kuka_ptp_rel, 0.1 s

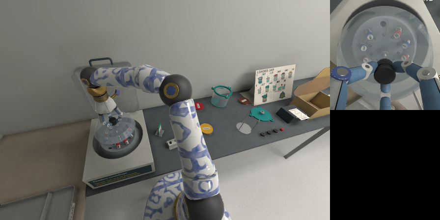R joints 4 43 61 78 -38 81 -144, 505 264 260, 0 -2 -100, -94 -35 1, 26, tips 0 -22 146, 19 11 146, -16 10 146. Torso joints 584. Base. Camera 18 129 770, 68 -20 -71, -28 -96 0

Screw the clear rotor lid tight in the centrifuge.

PTP_REL {A1 0.27, A2 0.74, A3 -0.13, A4 0.74, A5 -0.20, A6 -1.09, A7 -1.43}
GRIP(11.0)
SET_thumb({thumb_x 1.0, thumb_y -0.1, thumb_z 0.0})
SET_middle({middle_x -1.0, middle_y -0.3, middle_z 0.0})
